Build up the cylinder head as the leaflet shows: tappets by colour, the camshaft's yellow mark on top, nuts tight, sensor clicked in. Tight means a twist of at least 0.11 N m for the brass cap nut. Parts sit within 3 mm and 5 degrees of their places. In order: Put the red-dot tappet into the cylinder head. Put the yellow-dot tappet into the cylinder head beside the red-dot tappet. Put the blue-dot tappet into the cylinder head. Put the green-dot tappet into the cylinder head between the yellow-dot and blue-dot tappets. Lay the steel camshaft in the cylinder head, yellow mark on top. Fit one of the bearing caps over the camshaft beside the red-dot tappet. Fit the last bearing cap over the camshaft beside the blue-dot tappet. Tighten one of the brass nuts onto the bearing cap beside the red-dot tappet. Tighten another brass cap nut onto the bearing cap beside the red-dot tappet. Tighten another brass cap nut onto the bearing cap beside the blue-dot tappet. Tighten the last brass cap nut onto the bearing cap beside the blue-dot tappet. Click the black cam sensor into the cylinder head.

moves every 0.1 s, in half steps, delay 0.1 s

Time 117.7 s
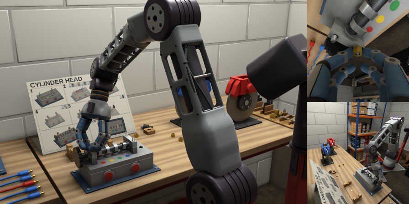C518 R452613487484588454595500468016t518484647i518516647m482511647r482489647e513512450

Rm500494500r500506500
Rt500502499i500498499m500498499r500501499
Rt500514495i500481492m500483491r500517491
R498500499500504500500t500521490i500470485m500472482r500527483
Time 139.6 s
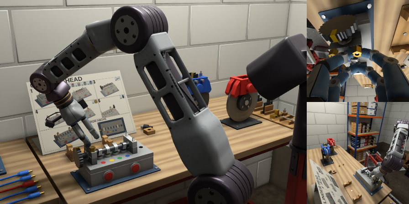C518 R450612502548587507486499599010t518486646i518512646m482505645r482496645e492520448

R499500490497628501500
R496500491498628499500
R493500492497628501500
R492500493499628502500
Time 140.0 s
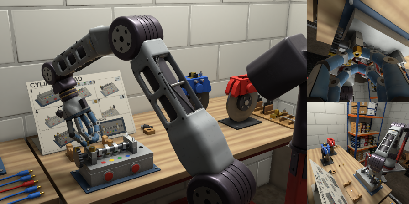C518 R450612499537587468567499574010t518486646i518512646m482505645r482496645e493525459

R491500495499628502500
R490500497499628502500
R488500500499628502500
R489500503499628502500
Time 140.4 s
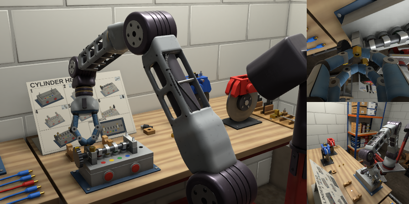C518 R447613497499588453600499497010t518486646i518512646m482505645r482496645e503520460

R491498504498628503500
R492498507499626502500t501527485i499462476m500465475r500535475
R493498508499612502500t500511495i500484493m500485492r500515492
R496498507499590502500t499500500i500499500m500499500r500501500
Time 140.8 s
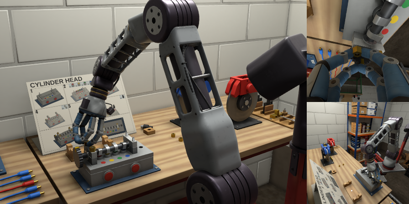C518 R444613498464588469564499424011t518486646i518513646m482505645r482495645e515512451

R499500506501554503500t500499500i500501500m500501500r500500499
Rr500500499
R499500502t501500499m500500499r500500499
R500500500500500500500t500498500i500501500m500501500r500499500
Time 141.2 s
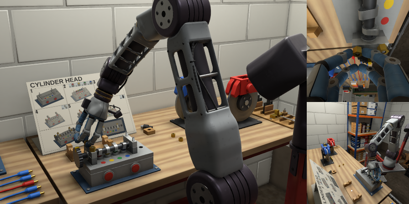C518 R443612499457588479545500410016t518484646i518515646m482507646r482493645e518509446

Rt500493500i500505500m500507500r500493500
Rt500491500i500509500m500513501r500487501
R498500499500498500500t500494500i500510500m500512501r500487501
R499500497500476500500t501499501i500508501
R502500497500448500500t501502500i500505500m500504500
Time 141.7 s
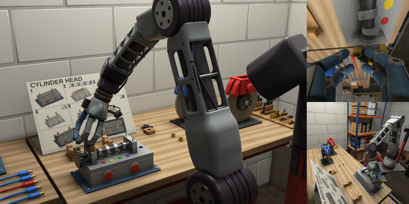C518 R443612499457588478546500411032t518475646i518523646m482519647r482481646e518510447

R504502497500416500500i500500501
R506500497500392500500i500498500r500499500
R506500497500378500500t500501500i500496500
R508502498500374500500
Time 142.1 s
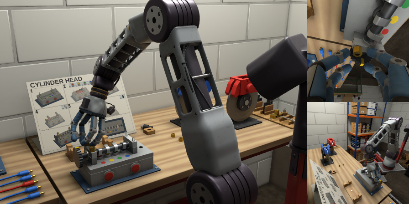C518 R445612498478588457589500454031t519477646i518525647m482522646r482478647e509517458

R510502499500374500500
R509500500500376500500
R508498502500376500500
R506500506500374500500
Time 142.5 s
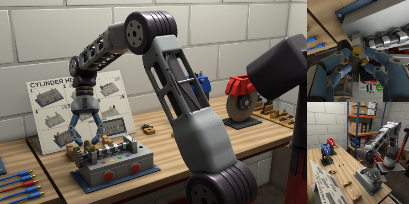C518 R448612498518588456592500538028t519478646i518522646m482522646r482478647e496524461

R505500507500374500500
R502498508501376498500
R502498508503376499500
R500500509502374501500
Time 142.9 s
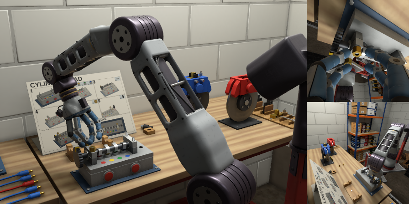C518 R450612500546587486530500595028t519478646i518522646m482522646r482478647e491523453

R500500509500374500500
R495498509500376500500
R493498508500376500500
R493498505502376501500
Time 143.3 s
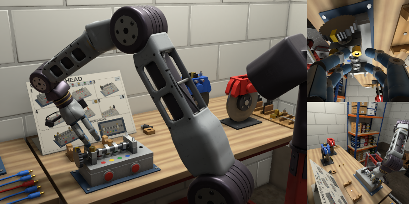C518 R449612504541587526446500584028t519478646i518522646m482522646r482478647e498515441

R492500502502376501500
R492498502500376500500
R491500500500386500500
R494498499501398503500
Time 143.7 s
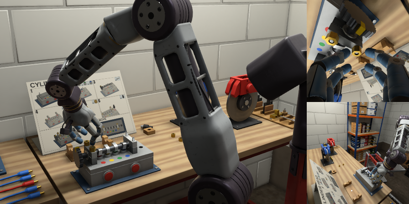C518 R446612505507587548401501514028t519478646i518522646m482522646r482478647e513507432

R494500499501410503500
R496498500502426501500
R495500497502442501500
R497500496500450500500
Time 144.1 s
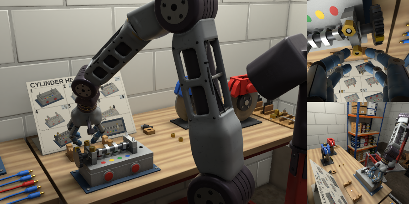C518 R444612505479587544410500457028t519478646i518522646m482522646r482478647e522505429

R497500498500450500500
R498500499501450498500
R498500499503450499500
R497500498501450498500
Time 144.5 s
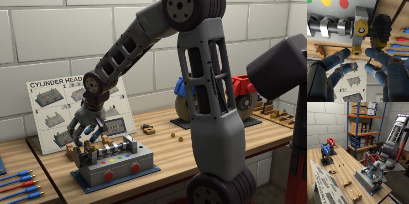C518 R443612504466588534430500429028t519478646i518522646m482522646r482478647e524504430

R497500496500454500500
R497500498500472500500
hold
R500500500
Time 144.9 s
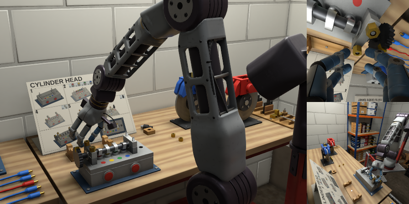C518 R442612503458588524450500413028t519478646i518522646m482522646r482478647e525505431

R501500498500498500500
hold
R500500500
hold
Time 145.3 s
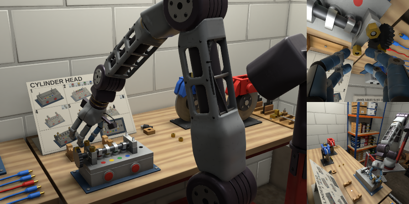C518 R443612502458588524451500413028t519478646i518522646m482522646r482478647e525504431

R500500500500498500500
R500500500500496500500
R500500500500492500500t500503500i500496500m500497500r500504500
R502502501500492500500t500504500i500495500m500495500r500505500
R502502501500494500500t500504500i500495500r500505500
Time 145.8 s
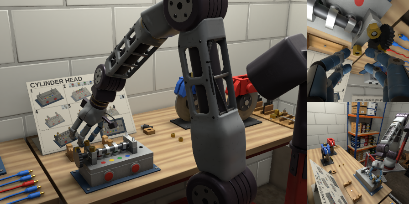C518 R443612502457587522454500411025t519480646i518520646m482521646r482480647e525505432

Rt500504500i500495500m500495500r500505500
Rt500504500i500495500m500495500r500505500
Rt500504500i500495500m500495500r500505500
Rt500504500i500501500m500495500r500505500
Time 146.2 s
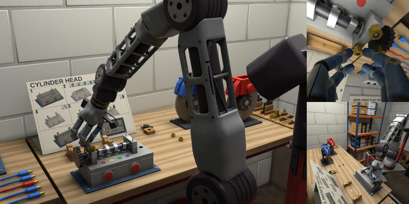C518 R443612503457587522456500410015t519485646i518516647m482514646r482486647e525505432

Rt500499500m500495500r500505500
Rm500495500r500505500
Rm500495500r500505500
Ri500499500m500495500r500505500
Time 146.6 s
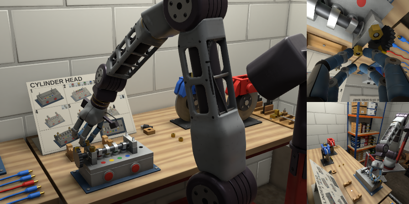C518 R443612503457587522456500410017t519484647i518517647m482509647r482492647e525505432

Rt500508497i500488495m500490495r500510495
R500500500500510500500t500521491i500470485m500473483r500528483
R502500501500528500500t500501500i500496499m500496498r500505498
R502500501500542500500t500513494i500478490m500478488r500522488
